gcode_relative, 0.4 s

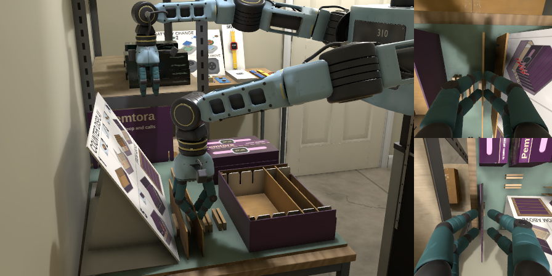R 628 -344 242, 0 0 -100, 2 100 0, 15, tips 19 -16 131, 19 15 130, -19 15 131, -19 -15 131. L 591 101 76, 1 1 -100, 100 -1 1, 0, tips 19 7 132, 19 -8 132, -19 -8 132, -19 7 132. Base. Camera 750 890 525, -22 -92 -34, -97 24 -2

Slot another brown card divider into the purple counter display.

T1 G91 G1 X0.4 Y0.1 Z-0.2 A0.0 B0.0 C0.0 S14.9
T2 G91 G1 X-10.6 Y-0.4 Z44.6
T2 M100 (thumb) 0.0 -8.9 -4.9
T2 M100 (index) 0.0 11.6 -6.6
T2 M100 (middle) 0.0 12.6 -6.6
T2 M100 (ring) 0.0 -11.4 -6.6
